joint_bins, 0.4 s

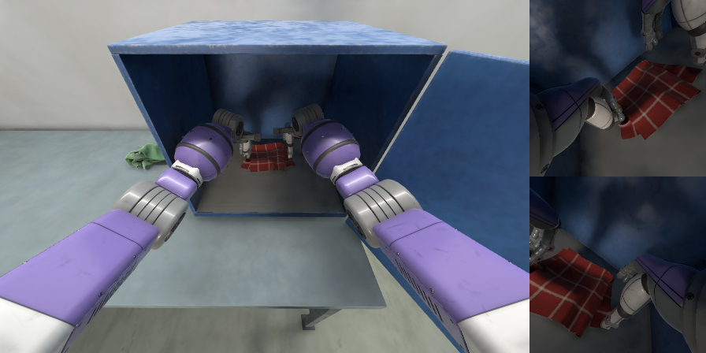R joints 85 5 -31 50 15 -59 19, 750 -93 898, 15 0 -99, 99 7 15, 88, tips 15 -5 125, 21 98 126, 4 98 125, -13 99 122. L joints 85 4 -35 50 21 -63 16, 722 69 872, 2 0 -100, -99 14 -2, 0, tips 14 -57 115, 21 -44 119, 4 -54 122, -13 -66 122. Torso joints 422. Base. Head 0 45. Camera 171 0 1306, 71 0 -71, 0 -100 0

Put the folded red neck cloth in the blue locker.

128 128 128 128 128 128 128 233 128 128 128 128 128 128 128 128 128 128 128 128 132 125 129 116 135 131 117 71 128 128 128 129 125 129 128 124 129 128 128 128 128 128 128 128 128 128
